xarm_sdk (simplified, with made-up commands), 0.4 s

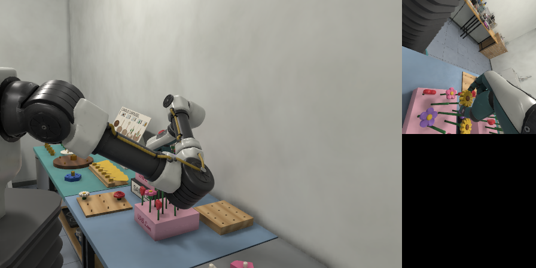R 446 -344 221, 26 1 -97, -4 100 0, 21, tips 15 20 125, 15 69 125, 7 45 64, -10 42 58, -22 41 52. Base. Camera -632 -452 587, 98 -3 -22, -2 -100 5
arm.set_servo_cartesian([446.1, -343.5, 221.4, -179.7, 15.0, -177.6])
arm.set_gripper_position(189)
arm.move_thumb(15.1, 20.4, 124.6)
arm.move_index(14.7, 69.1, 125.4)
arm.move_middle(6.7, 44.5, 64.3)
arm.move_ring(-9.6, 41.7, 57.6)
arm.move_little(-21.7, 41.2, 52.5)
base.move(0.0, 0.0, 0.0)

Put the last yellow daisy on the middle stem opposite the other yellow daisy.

arm.set_servo_cartesian([434.0, -364.8, 196.6, -179.8, 15.0, -177.3])
arm.set_gripper_position(54)
arm.move_thumb(15.8, 30.0, 122.8)
arm.move_index(16.4, 60.5, 123.6)
arm.move_middle(6.7, 44.6, 64.3)
arm.move_ring(-9.7, 41.8, 57.3)
arm.move_little(-21.5, 41.3, 52.6)
